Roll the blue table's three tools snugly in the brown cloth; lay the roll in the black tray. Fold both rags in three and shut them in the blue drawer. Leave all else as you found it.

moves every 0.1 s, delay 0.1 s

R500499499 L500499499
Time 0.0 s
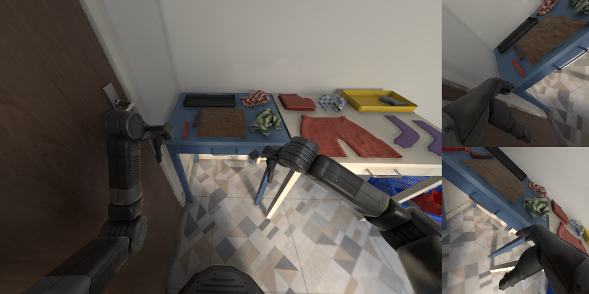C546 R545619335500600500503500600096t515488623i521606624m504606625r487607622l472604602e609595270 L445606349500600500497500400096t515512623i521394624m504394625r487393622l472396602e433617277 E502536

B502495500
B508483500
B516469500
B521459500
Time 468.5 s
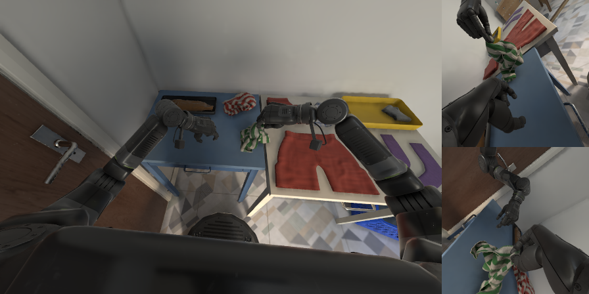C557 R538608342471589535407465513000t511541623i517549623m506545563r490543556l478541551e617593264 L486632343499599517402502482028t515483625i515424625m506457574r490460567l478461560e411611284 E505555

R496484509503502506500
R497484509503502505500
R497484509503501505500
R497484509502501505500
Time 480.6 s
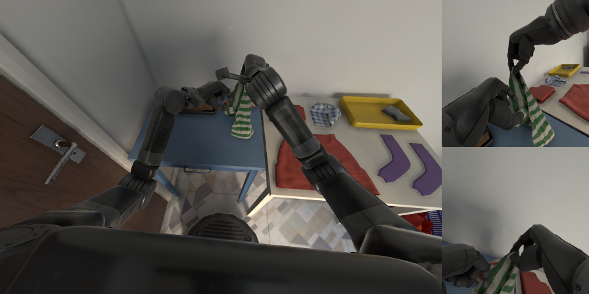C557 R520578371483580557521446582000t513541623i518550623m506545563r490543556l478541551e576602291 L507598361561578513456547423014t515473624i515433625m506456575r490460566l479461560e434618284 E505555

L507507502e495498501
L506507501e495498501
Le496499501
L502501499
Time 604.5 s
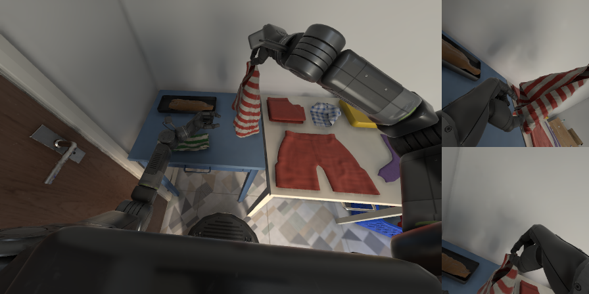C557 R526559367470580552506447585000t514538623i517552624m507545562r489543555l478542551e607562293 L497621362600496492492500400022t515479624i515428625m506456575r490460566l479461559e432628265 E505555

hold
hold
hold
hold
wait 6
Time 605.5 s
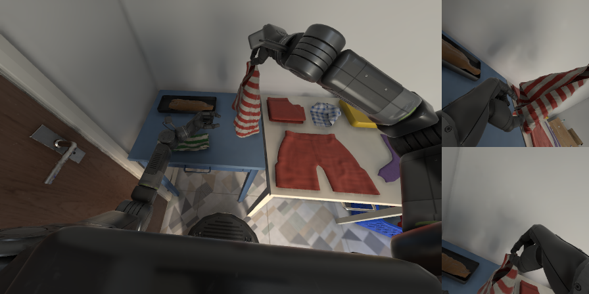C557 R526559367470580552506447585000t514538623i517552624m507545562r489543555l478542551e607562293 L497621362600496492492500400022t515479624i515428625m506456575r490460566l479461559e432628265 E505555

hold
hold
hold
R500499499500495500500
R501499499500490500500
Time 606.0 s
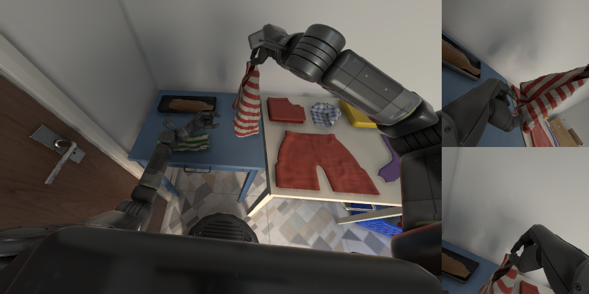C557 R526559367470580552506447585000t514538623i517552624m507545562r489543555l478542551e607562293 L497621362600496492492500400022t515479624i515428625m506456575r490460566l479461559e432628265 E505555

R502499500500487500500
R501499500500487500500 L500499499
R501499500500486500500
R500498499500486500500
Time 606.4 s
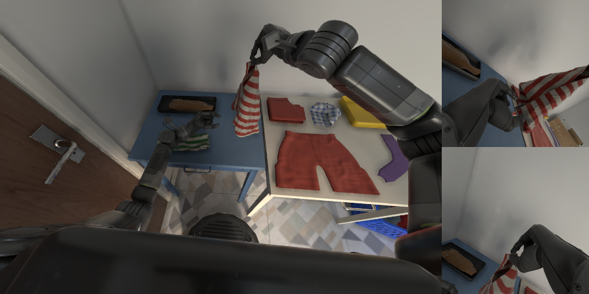C557 R526559367462580546492447585000t514538623i517552624m507545562r489543555l478542551e611562290 L497621362600496492492500400022t515479624i515428625m506456575r490460566l479461559e432628265 E505555

R501498499501487500500
R500498499501487500500
R501499500500487500500
R501499500500487500500
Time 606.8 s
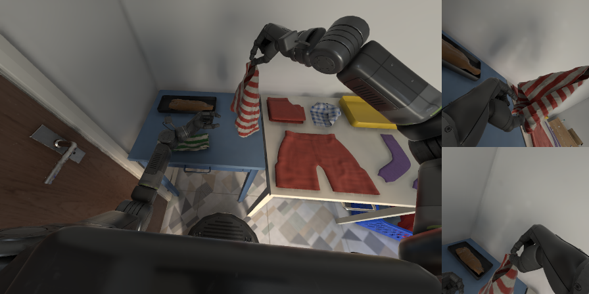C557 R526559367454580539476447581000t514538623i517552624m507545562r489543555l478542551e614561287 L497621362600496492492500400022t515479624i515428625m506456575r490460566l479461559e432628265 E505555

R500499500500487500500
R500499500500486500500
R500498500500486500500e501494500
R501498500500487500500
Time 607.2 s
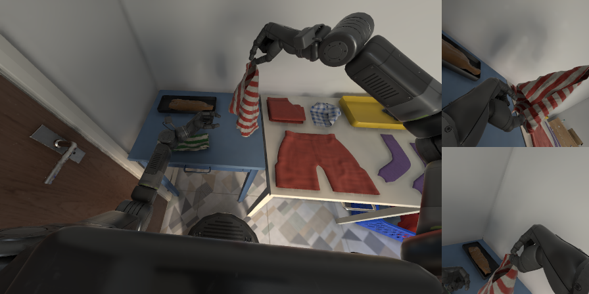C557 R526559367448580530462447576000t514538623i517552624m507545562r489543555l478542551e615560285 L497621362600496492492500400022t515479624i515428625m506456575r490460566l479461559e432628265 E505555

R500498500500487500500
R500499499500487500500
R499500500500486500500
R499499500500486500500
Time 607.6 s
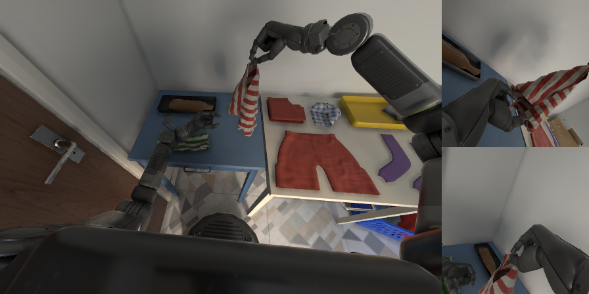C557 R526559367444580520449447568000t514538623i517552624m507545562r489543555l478542551e614560287 L497621362600496492492500400022t515479624i515428625m506456575r490460566l479461559e432628265 E505555

R499499500500487500500
R500498499500487500500
R500498499500487500500
R499499499500486500500
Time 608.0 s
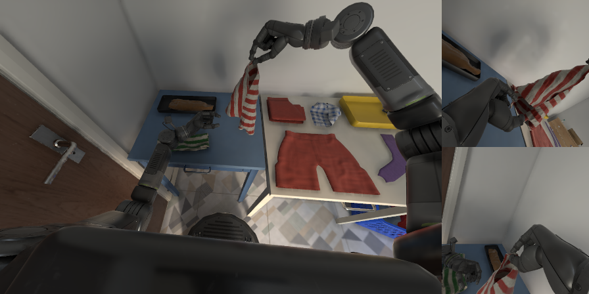C557 R526559367441580511439447560000t514538623i517552624m507545562r489543555l478542551e610563290 L497621361600496492492500400022t515479624i515428625m506456575r490460566l479461559e432628265 E505555

R499499500500486500500
R499499500500487500500
R500498500500492500500
hold
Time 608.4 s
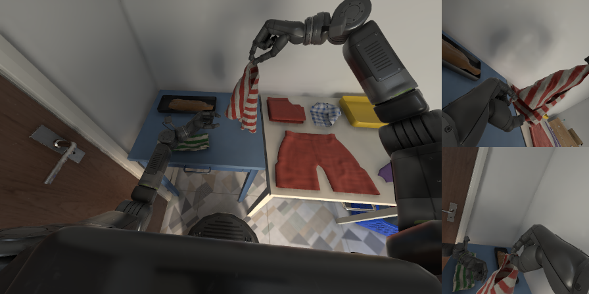C557 R526559367440580499429447546000t514538623i517552624m507545562r489543555l478542551e604564294 L497621361600496492492500400022t515479624i515428625m506456575r490460566l479461559e432628265 E505555

hold
hold
hold
hold
hold
